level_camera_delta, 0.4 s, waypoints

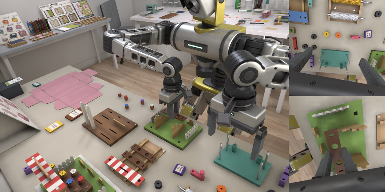R 57 542 693, 0 100 0, -69 0 -72, 25. L 177 420 401, 0 100 0, -63 0 78, 110. Base. Camera 617, -6 54 84, 99 12 0

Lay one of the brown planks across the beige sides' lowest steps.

R501523502500500500475 L500500500 B500500500
